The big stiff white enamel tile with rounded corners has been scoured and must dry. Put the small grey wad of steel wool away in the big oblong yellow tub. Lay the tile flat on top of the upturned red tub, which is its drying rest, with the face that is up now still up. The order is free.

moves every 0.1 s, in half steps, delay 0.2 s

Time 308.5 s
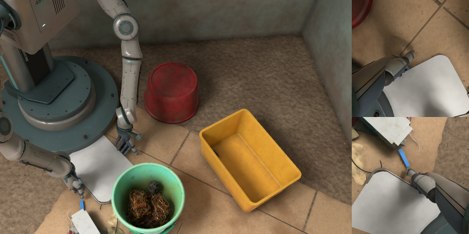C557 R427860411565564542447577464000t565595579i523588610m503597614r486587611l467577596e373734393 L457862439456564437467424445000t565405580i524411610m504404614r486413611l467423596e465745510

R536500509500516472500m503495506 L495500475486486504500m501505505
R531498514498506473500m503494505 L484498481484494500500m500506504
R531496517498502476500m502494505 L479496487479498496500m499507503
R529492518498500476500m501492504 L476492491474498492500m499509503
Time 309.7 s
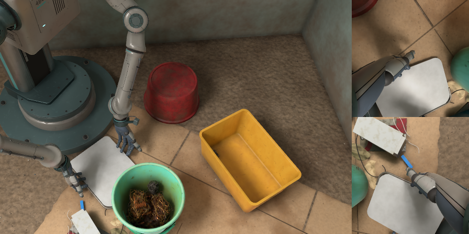C557 R430853409582551524460583461000t565595579i523588610m508608618r486587611l467577596e351739400 L460854439475551418459417461000t565405580i524411610m509397617r486413611l467423596e475742521

R548440546m496470499 L507442519494498506500m496527497
R546444547507496492500m496469498 L504446519494498506500m496526497
R542454540507494492500m496467497 L500458512m496527496
R534468534m496466495 L493472500
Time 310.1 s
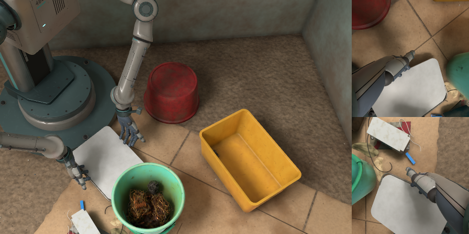C557 R434842415582551524461582459000t565595579i523588610m508605617r486587611l467577596e350735397 L465843445477551417460417460000t565405580i524411610m506402616r486413611l467423596e484734530

R528480528m496465493 L485484490m498526497
Rm496466493 Lm499526497
Rm496468494 L477494481m499527497
Rm497470495
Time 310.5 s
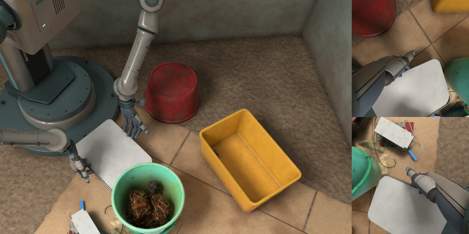C557 R436838417581552526461582458000t565595579i523588610m507596615r486587611l467577596e350734396 L467839449478551417460418460000t565405580i524411610m504404615r486413611l467423596e486731533

Rm497470495 Lm498528497
Rr501501500
Rm498470496 Lm499529497
Rm499471496 Lm499530496
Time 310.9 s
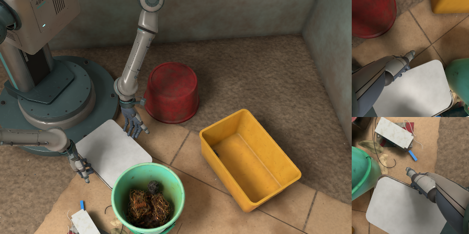C557 R436838417581552526461582458000t565595579i523588610m505594614r486586611l467577596e350733396 L468839449478551417459418460000t565405580i524411610m505404615r486413611l467423596e486731533

R530486527m499472497r500502500 L477490484
R532478535508500491500 L481482490
R536468546508502491500m499473497r500503500 L488470503
R540456557507502489500m499473497r499502500 L496458514492504509500
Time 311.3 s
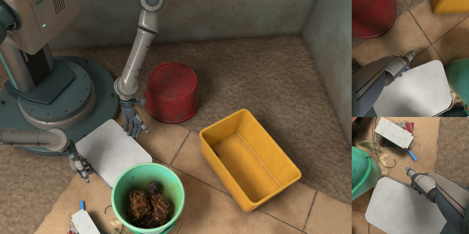C557 R436837417581552526461582458000t565595579i523588610m504593615r487586611l467577596e350733396 L468838450478552417459418460000t565405580i524411610m506404615r486413611l467423596e487730534

R545448566507502489500m499473497 L501452522492506509500
R547444570e508516507 L504448527m497529496
R551444572m499473497e512520509 L505448529491504508500
R554444573507500489500 L508448530
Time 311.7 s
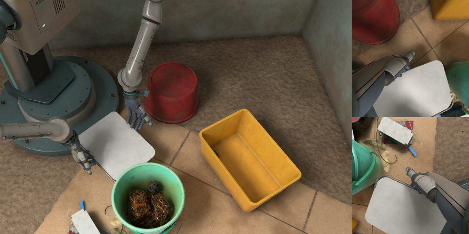C557 R440830426582552524460582459000t565595579i523588610m504593615r486587611l467577596e351734396 L472830458477551418459418460000t565405580i524411610m506405615r486413611l467423596e492721543

R558444572m499473497 L512452532
R563446577 L514452536m498529497
R565448580m499473497r500499500 L519454540
R567452584e550542522 L522460542
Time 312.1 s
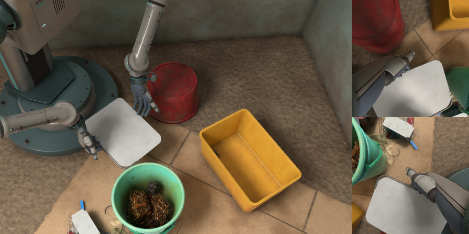C557 R447820437582552524460582459000t565595579i523588610m504594616r486588611l467577596e356737397 L479820469476551418459418461000t565405580i524411610m504405615r486413611l467423596e494710555

R571458586m499472497e557548530 L524466546m499529496
R574462587507498489500e564546534 L526470549
R576466590507496489500e571544538 L529474550491500508500
R576472590e574542543 L530480552491498508500
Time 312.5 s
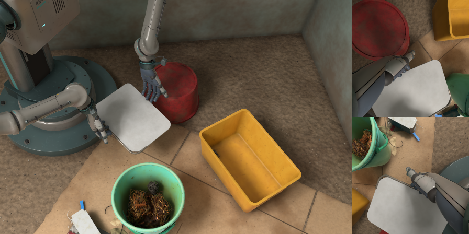C557 R457813451582552524460582459000t565595579i523588610m505595616r486587611l467577596e367745401 L489813483476552418459418461000t565405580i524411610m504405616r486413611l467423596e493699566

R577476592507496489500m498470496e573540550 L531486554m499530496
R577478592e573534554 L532488555492498509500
R577480592507496489500m498469495e572530560 L532492555
R576482590e569526562 L531494554491498508500
